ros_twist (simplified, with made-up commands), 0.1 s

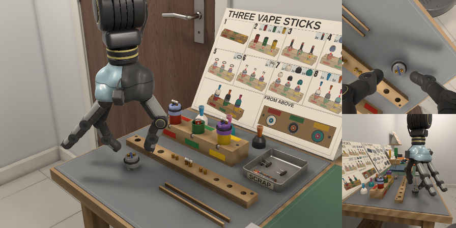R 501 229 63, 0 1 -100, -74 67 0, 48, tips 0 -41 176, 30 124 157, 0 30 178, -30 121 160. Camera 145 -393 448, 54 73 -42, 79 -61 -3

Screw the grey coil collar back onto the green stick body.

twist: {linear: {x: 0.000, y: 0.000, z: 0.000}, angular: {x: 0.00, y: 0.00, z: 0.00}}
gripper: {position: 0.046}
thumb: {thumb_x: 0.000, thumb_y: 0.011, thumb_z: 0.006}
index: {index_x: 0.000, index_y: 0.000, index_z: 0.000}
middle: {middle_x: 0.000, middle_y: 0.000, middle_z: 0.000}
ring: {ring_x: 0.000, ring_y: 0.000, ring_z: 0.000}
